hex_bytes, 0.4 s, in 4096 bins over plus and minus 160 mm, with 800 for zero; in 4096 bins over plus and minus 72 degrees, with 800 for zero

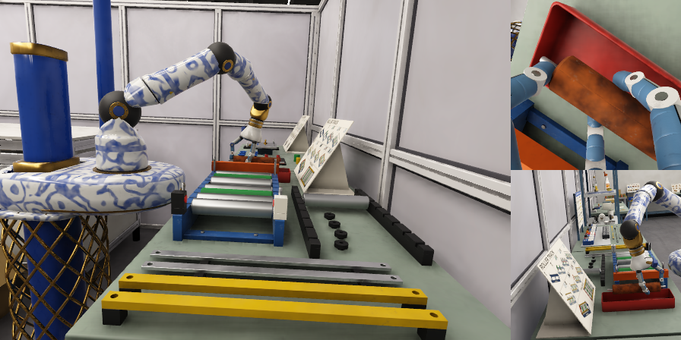R -40 207 1274, -27 96 2, 96 27 -3, 54, tips 0 -51 147, 24 14 152, -23 13 150. Base. Camera 286, 1 19 98, 100 -4 0

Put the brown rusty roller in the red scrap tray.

7EE81E88086B7FA7F4B95800800800800800800800800800800800800
